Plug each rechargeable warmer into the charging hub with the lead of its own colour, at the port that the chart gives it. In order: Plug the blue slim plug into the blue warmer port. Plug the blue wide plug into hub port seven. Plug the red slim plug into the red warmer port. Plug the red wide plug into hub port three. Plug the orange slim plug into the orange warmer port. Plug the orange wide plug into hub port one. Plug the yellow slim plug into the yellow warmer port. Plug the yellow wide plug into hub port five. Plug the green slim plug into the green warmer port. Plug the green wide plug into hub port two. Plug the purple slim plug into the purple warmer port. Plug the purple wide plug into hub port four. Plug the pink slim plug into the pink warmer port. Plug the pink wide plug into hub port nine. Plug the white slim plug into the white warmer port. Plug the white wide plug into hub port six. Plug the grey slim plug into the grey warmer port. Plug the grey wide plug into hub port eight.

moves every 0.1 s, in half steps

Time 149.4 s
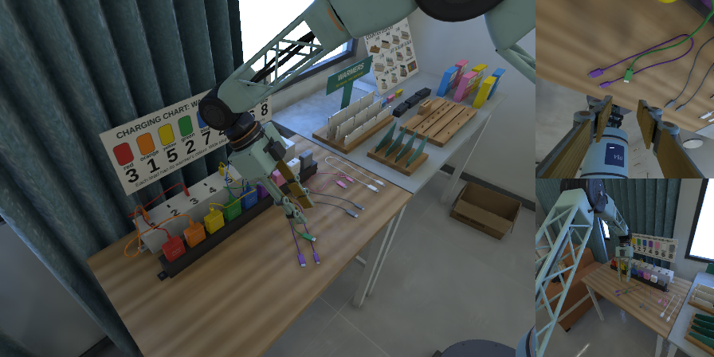C541 R518650393554582484538493592046e561511369

R511546493503510479500
R507530494501508487500
R503514497501504494500
hold
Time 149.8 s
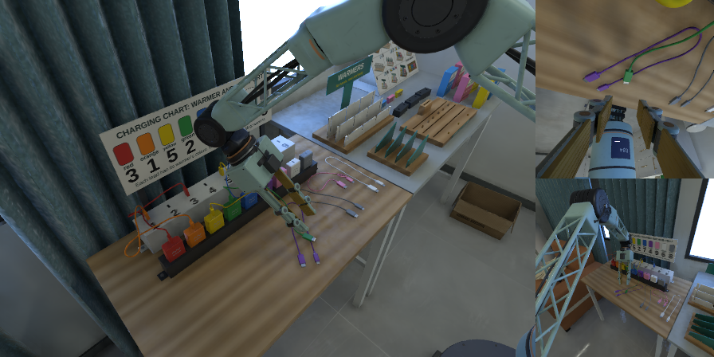C541 R520657392562576481543487589046e555522371

hold
hold
R503514503497504503482
R504530507493508504500
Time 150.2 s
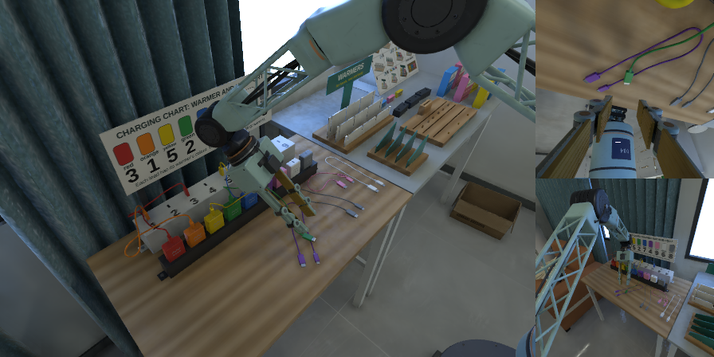C541 R520658392561577480544489589046e555522371

R507554513487512507500
R508570515485516508500
R508570515485514508500
R505556511491510506500
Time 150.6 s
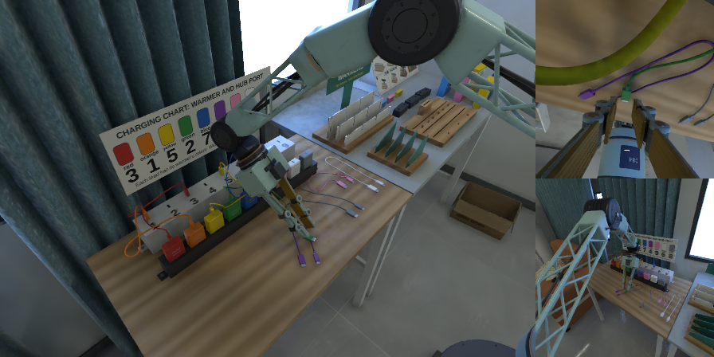C541 R521671395556576467552498585028e555530381

R503534503495506505500
R502518501499502504500
hold
hold
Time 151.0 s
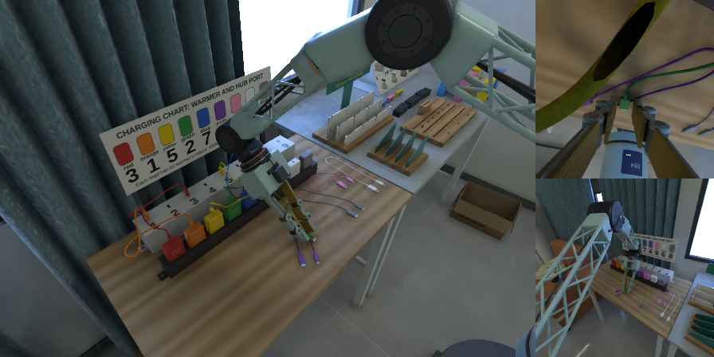C541 R522675395554576465553500585028e555533383

hold
hold
hold
R500500500500500500487
hold
